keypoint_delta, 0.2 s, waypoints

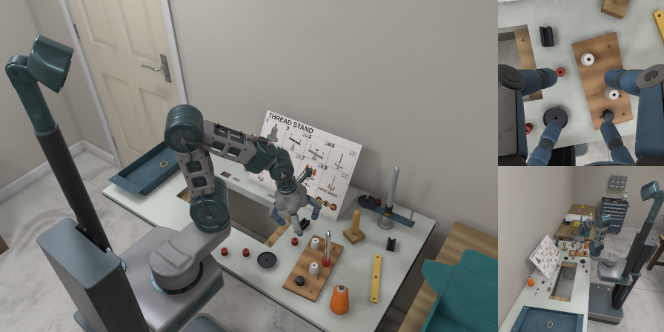R 90 1022 932, 21 97 10, 1 10 -99, 84, tips 0 -52 158, 51 0 157, 0 51 157, -51 0 157. Base. Camera 1206, -4 65 76, 100 7 0

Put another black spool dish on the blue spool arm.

R470525496493503502491502493i500500500m500501500r499500500 B500500500
